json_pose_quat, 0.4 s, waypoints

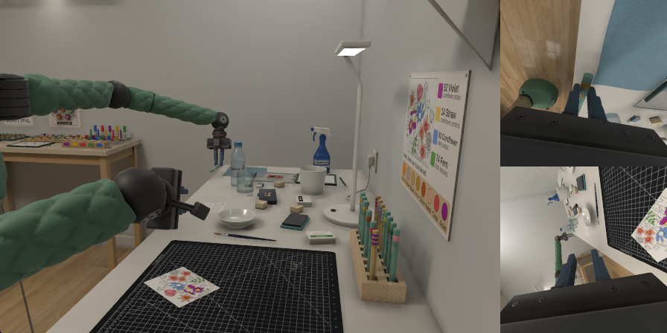R 711 -8 205, -2 94 -34, 1 -34 -94, 28. L 511 1021 54, 5 -33 -94, 100 -4 6, 15. Base. Camera 997 -750 457, -18 96 -22, 98 19 0
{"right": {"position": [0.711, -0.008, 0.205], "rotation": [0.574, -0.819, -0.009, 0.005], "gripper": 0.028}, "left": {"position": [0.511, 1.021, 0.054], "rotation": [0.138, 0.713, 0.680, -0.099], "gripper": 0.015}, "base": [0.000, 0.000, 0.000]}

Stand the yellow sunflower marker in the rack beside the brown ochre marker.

{"right": {"position": [0.711, -0.008, 0.204]}, "left": {"position": [0.524, 0.870, 0.094], "rotation": [0.200, 0.794, 0.574, 0.017], "gripper": 0.000}, "base": [0.000, 0.000, -0.001]}
